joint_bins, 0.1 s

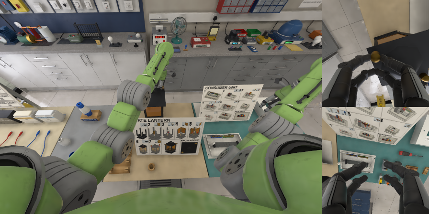R joints 52 24 76 16 69 -157 96, 403 -607 313, 0 1 -100, 19 -98 0, 39, tips 18 -27 147, 18 28 146, -18 28 146, -18 -28 146. L joints -23 54 42 2 35 -121 45, 650 -19 257, 3 11 -99, -95 32 0, 16, tips 18 16 146, 18 -16 146, -18 -5 143, -18 6 143. Torso joints 847. Base. Head -2 56. Camera 106 -7 801, 55 -2 -83, -4 -100 0

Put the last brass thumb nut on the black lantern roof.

128 128 128 128 128 128 128 80 128 128 128 128 128 128 128 128 128 128 128 128 128 127 129 128 128 128 128 2 128 128 128 128 128 128 128 128 128 128 128 128 128 128 128 128 128 128
